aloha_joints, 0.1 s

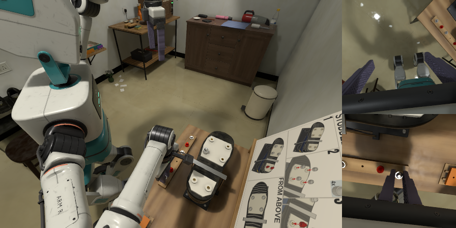R joints 134 77 -130 132 -81 86 -76, 320 -317 52, -1 0 -100, -79 -61 0, 18. L joints 154 3 -134 57 -22 105 -143, 433 81 387, 0 0 -100, 0 -100 0, 128. Torso joints 204. Base. Camera 251 -575 660, 25 67 -70, 93 -36 0
[2.683, 0.061, -2.331, 1.003, -0.379, 1.830, -2.498, 1.00, 2.341, 1.345, -2.274, 2.308, -1.412, 1.507, -1.330, 0.14, 0.204, 0.000, 0.000, 0.000]

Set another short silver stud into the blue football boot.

[2.683, 0.060, -2.331, 1.003, -0.379, 1.830, -2.499, 1.00, 2.411, 1.332, -2.178, 2.276, -1.289, 1.619, -1.346, 0.08, 0.204, 0.000, 0.000, 0.000]
